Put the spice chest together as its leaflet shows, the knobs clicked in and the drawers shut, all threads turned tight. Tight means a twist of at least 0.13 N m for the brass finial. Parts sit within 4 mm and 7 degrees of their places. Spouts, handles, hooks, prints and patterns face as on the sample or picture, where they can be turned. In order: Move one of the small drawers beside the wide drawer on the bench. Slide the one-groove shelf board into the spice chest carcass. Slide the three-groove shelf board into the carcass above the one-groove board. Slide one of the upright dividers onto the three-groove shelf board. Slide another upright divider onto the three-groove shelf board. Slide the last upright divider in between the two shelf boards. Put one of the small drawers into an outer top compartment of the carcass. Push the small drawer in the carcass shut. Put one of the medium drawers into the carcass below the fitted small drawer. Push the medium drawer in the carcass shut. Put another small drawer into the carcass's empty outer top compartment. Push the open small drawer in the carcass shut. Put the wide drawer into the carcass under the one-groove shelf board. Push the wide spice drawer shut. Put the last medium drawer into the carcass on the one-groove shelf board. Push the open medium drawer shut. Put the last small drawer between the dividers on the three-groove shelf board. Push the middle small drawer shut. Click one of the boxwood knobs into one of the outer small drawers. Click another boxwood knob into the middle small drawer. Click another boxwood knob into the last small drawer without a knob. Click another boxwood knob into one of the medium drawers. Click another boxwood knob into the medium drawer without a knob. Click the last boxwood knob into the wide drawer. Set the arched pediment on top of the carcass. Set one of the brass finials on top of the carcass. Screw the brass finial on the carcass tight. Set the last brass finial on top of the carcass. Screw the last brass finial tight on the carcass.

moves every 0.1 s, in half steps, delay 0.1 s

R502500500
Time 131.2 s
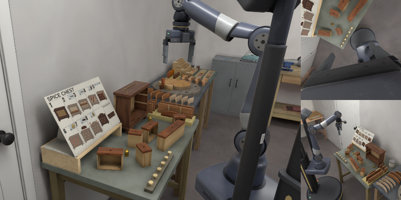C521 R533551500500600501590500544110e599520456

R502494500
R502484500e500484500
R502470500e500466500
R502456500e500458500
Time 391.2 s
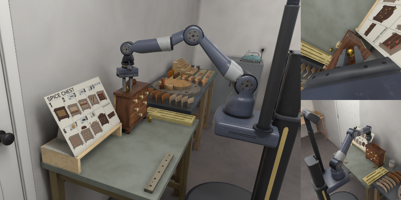C521 R474608568499600501408500462023e556527559

R502498502500610500500
R502498502500612502500
R502498502500612502500
R502498502500610502500
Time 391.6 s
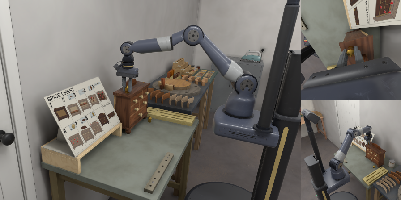C521 R474608568499600501406499534023e556527559

R502498502500612502500
R502498502500614502500
R502498502500612502500
R502498502500612502500
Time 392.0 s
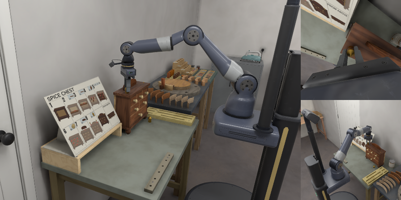C521 R475608568499600500473500596023e556527559

R502498502500610502500
R502498502500612502500
R504498502500614502500
R504498502500614502500
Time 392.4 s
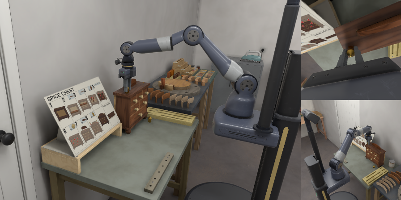C521 R474608568499600500543500590023e556527559

R504498502500610502500
R504498502500612502500
R504498502500612500500
R504498502500612500500
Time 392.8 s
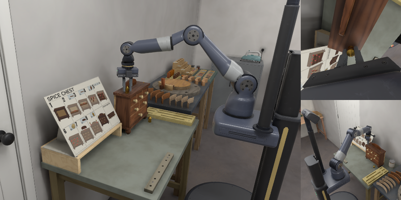C521 R474608568499600500599501516023e556527559

R504498500500610502500
R504498500500612500500
R504498500500610500500
R504498500500610502510
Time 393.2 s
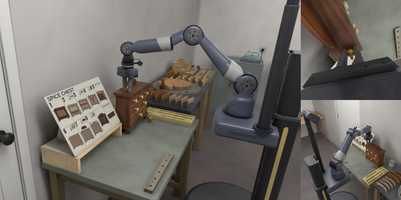C521 R474608568499600500578501438023e556527559

R504498500500612500508
R502498502500604500500
R500498502500566500500
R502498500
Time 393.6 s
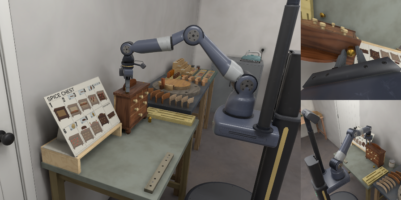C521 R475608568499600500517501402031e556527559

hold
hold
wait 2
R502498502500454500500
R504498502500408500500
